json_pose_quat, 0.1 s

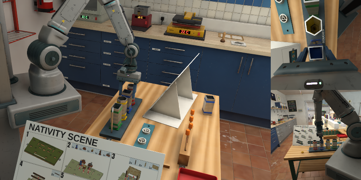R 412 -131 111, -10 -9 -99, -64 77 0, 58. Base. Camera -248 -1070 714, 54 71 -45, 82 -57 8
{"arm": {"position": [0.412, -0.131, 0.111], "rotation": [0.065, 0.337, -0.939, 0.025], "gripper": 0.058}, "base": [0.000, 0.000, 0.000]}

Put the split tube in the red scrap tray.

{"arm": {"position": [0.412, -0.131, 0.112], "rotation": [0.064, 0.337, -0.939, 0.025], "gripper": 0.034}}
